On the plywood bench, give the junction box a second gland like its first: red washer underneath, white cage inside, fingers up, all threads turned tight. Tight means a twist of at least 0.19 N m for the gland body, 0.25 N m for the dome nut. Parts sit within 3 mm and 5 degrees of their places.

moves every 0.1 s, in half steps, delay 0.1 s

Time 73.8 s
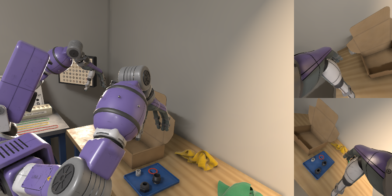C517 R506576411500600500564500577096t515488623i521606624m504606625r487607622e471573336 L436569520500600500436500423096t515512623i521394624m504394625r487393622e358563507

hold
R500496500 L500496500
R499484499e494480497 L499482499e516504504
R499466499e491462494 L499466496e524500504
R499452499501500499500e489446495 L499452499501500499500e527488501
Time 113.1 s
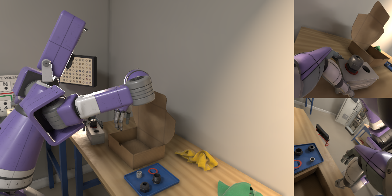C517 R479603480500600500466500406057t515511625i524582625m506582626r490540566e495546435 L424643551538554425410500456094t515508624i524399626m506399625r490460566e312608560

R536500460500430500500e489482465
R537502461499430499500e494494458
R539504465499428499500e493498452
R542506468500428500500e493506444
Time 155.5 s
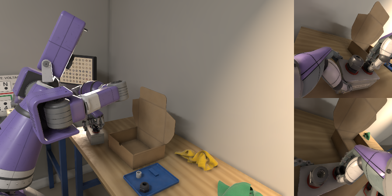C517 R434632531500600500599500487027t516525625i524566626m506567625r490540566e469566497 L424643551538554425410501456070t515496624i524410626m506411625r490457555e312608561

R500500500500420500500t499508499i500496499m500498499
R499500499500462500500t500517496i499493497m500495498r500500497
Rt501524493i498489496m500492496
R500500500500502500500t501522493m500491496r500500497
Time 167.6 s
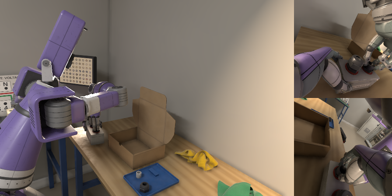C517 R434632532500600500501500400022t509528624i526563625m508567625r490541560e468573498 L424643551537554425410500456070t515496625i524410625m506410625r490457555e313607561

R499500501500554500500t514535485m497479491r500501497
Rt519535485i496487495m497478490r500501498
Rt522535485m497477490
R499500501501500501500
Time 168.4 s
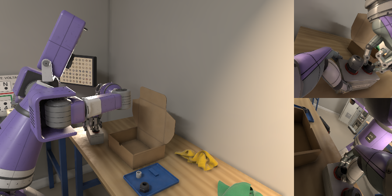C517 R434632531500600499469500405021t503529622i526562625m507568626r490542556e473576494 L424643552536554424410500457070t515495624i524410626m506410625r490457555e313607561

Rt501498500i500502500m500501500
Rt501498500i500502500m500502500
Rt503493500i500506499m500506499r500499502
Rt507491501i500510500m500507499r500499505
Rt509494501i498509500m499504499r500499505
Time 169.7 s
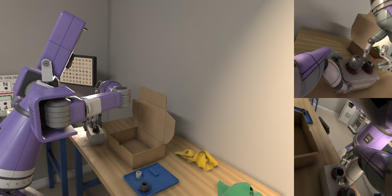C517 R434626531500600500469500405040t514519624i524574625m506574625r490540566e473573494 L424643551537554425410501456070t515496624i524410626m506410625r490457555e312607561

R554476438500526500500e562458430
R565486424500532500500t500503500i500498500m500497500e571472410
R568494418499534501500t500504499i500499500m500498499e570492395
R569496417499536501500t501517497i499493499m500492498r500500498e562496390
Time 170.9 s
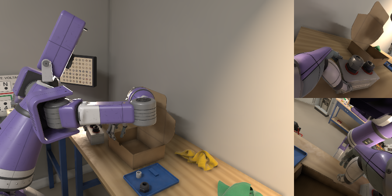C517 R473622485500600501416500446028t515526624i523569626m506569625r490540566e500568430 L424643551537554425410501456070t515496624i524410626m506411625r490457555e312607561

R569516420500534500500m500501500
R566520417500534500500
R568524418499534499500
R565532424499532499500
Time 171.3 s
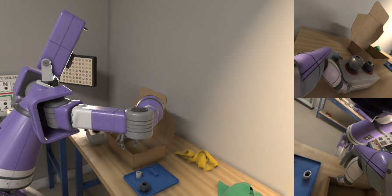C517 R487625468500600501405500469031t514524624i523570626m506570625r490540566e496570409 L424643551537554425410501456070t515496624i524411626m506411625r490457555e313607561

R553544437499526499500
R540550453499520499500
R522548474499512499500
R508536491
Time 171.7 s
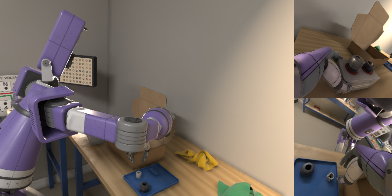C517 R498633455500600500401500488031t514524624i523570626m506570625r490540566e491573398 L424643551537554425410501456070t515496624i524411626m506411625r490457555e313607561

R501520499500500500500
hold
hold
R499502501
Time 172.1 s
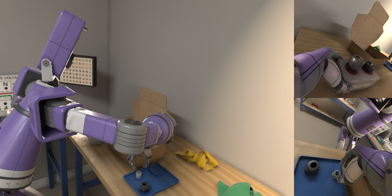C517 R499638453500600500400500490031t514524624i523570626m506570625r490540566e491575398 L424643551537554425410501456070t515496624i524411626m506411625r490457555e313607561

R501512501
R503522500
R503532500
R500536500
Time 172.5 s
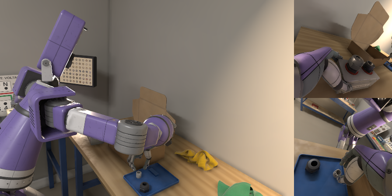C517 R500641453500600500401500490031t514524624i523570626m506570625r490540566e491575398 L424643551537554425410501456070t515496624i524411626m506411625r490457555e313607561

R500530500
R500518500
R500510500
hold
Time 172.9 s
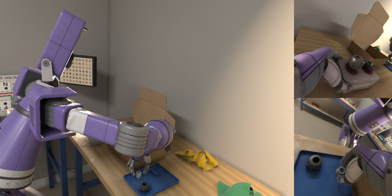C517 R500647453500600500401500490031t514524624i523570626m506570625r490540566e492577399 L424643551537554425410501456070t515496624i524411626m506411625r490457555e313607561

hold
Rt500502500i500496500m500498500 Lt502468496
Rt500504500i500494500m500495500
Ri500494499
Rt500504500i500494499m500495500
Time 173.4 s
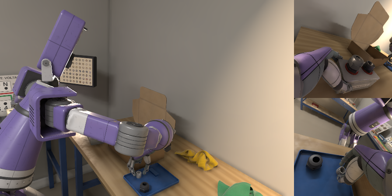C517 R500647453500600500401500490026t515526624i524566626m506568625r490540566e492577399 L424643551537554425410501456070t515496624i524410626m506411625r490457555e313607561

Rt500503500i500495500m500495500
Rt500503500m500495500
Rt500499500i500502500m500498500
Rt501506499i500498499m500498499r500500499
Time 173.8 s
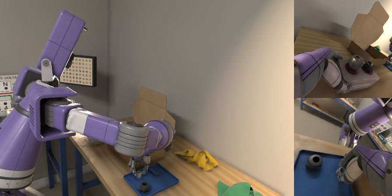C517 R500647453500600500401500490018t515528624i524561626m506562626r490540566e492577399 L424643551537554425410500456070t515496624i524410626m506411625r490457555e313607561

Rt502513496i499495498m500496497r500500497
Rt501513497
Ri499494498m500494498r500500497
Rr500500497
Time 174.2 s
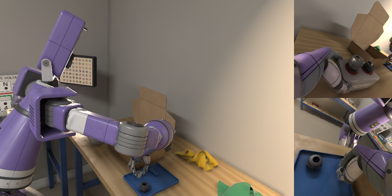C517 R500647453500600500401500490016t515531624i524561625m507562625r490540563e492577399 L424643551537554425410500456070t515496624i524410626m506411625r490457555e313607561

hold
Rr500500497
hold
Rt500512496r500501497
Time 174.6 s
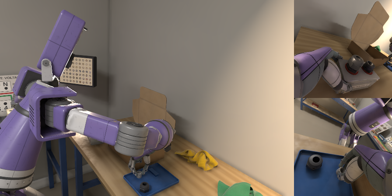C517 R500647453500600500401500490016t515530624i524560625m507562625r490540560e492577399 L424643551537554425410500456070t515496624i524410626m506411625r490457555e313607561

Rm499493497
R500496500t501513496i499494498r500501498
R500478500r500501499
R497452503r500501499e497480492
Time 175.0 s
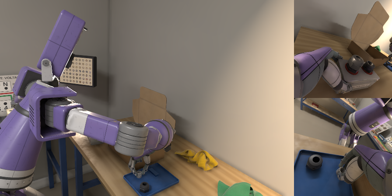C517 R500647453500600500401500490016t515531624i524560625m506562625r490541557e492577399 L424643551537554425410500456070t515496624i524410626m506411625r490457555e313607561

R492426511500496500500r500502499
R481410523500492500500
R465410542500484500500
R453424557499478501500t501515496i499493498m500492497
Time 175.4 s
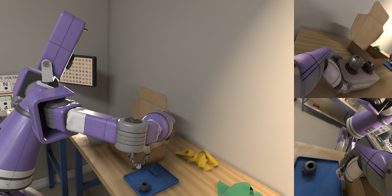C517 R498633456500600500401500487016t515531624i524560625m506562625r490543556e491573398 L424643551537554425410500456070t515496624i523410626m506410625r490457555e312607561

R443440570499474501500
R438454576500470500500e527474573
R432464582500468500500i498493498e526470586
R431472583500468503500
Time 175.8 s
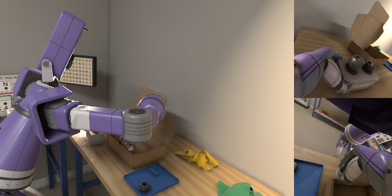C517 R486620469501600500405501469015t515531624i524560625m506562625r490544556e496568410 L424643551537554425410500456070t515496624i523410626m506410625r490457555e312607561

R429478585500468503500
R428482586500468500500
R431486583500468500500
R431490586501468501500e492484618
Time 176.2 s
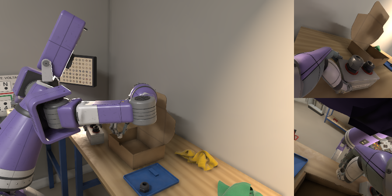C517 R472614486500600499414500448015t515531624i524560625m506562625r490544556e500564431 L424643551537554425410500456070t515496624i523410626m506410625r490457555e313607561

R429494588501468501500
R428496586501468501500
R428500586501468501500
R429504585501468501500
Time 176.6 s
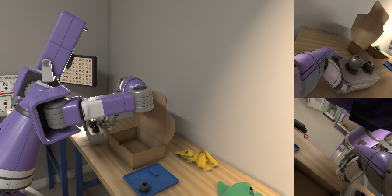C517 R457613504500600499429500430015t515531624i524560625m506562625r490544556e496561457 L424643551537554425410500456070t515496624i523410626m506410625r490457555e313607561

R431508583501468499500
R432510582501468499500
R436518578501470501500
R445528566501474501500
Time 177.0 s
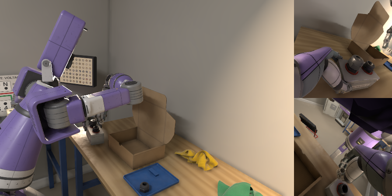C517 R442614522500600499447500415015t515531624i524560625m506562625r490544556e484562481 L424643551537554425410500456070t515496624i523410626m506410625r490457555e313607561

R465532542501484499500
R482532522501492499500
R496520507
Rt500515495
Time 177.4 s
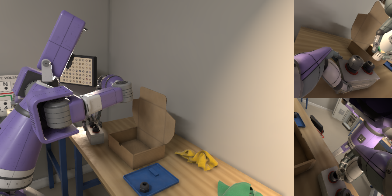C517 R434620531500600499459500409015t515531624i524560625m506562625r490544556e474566493 L424643551537554425410500456070t515496624i523410626m506410625r490457555e313607561

hold
hold
R500508500496500487500
R497514500488500475500
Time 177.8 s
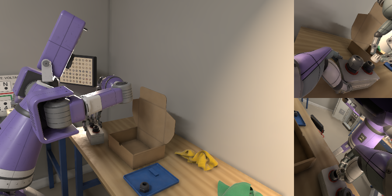C517 R434621532500600500459500409015t514531624i524560625m506562625r490544556e474567493 L424643551537554425410500456070t515496624i523410626m506410625r490457555e313607561

R492516503485500466500e455508538
R489514503487500468500e457510533
R492512503491500480500e469510523
R496510501
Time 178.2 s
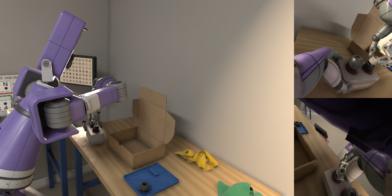C517 R433624532520598491459500409015t514531624i523560625m506562625r490544556e467568499 L424643551537554425410500456070t515496624i523410626m506410625r490457555e312607561

R496508501
R494504500
R497502503501500504500
R501502501504500510500
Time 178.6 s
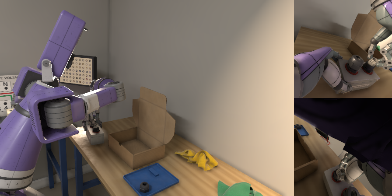C517 R433625532523597489459500409015t514531624i524560625m506562625r490544556e465569500 L424643551537554425410500456070t515496624i523410626m506410625r490457555e313607561

R506500500507500515500
R507500496510500521500
R510500496513500527500
R511502494512500528500
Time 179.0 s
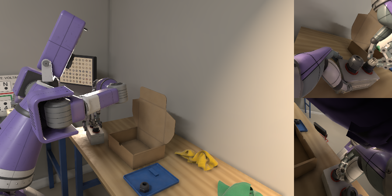C517 R433626532514599494459500409015t514531624i524560625m506562625r490544556e469570497 L424643551537554425410500456070t515495624i523410626m506410625r490457555e313607561

R510506496509500520500
R504510499503500508500
R500510500
R500512500
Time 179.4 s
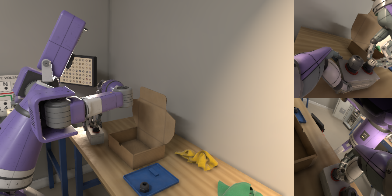C517 R434627531500600500459500409015t514531624i523560625m506562625r490544556e475572492 L424643551537554425410500456070t515495624i523410626m506410625r490457555e312607561

hold
hold
hold
Rt501508498i500497499m500495498
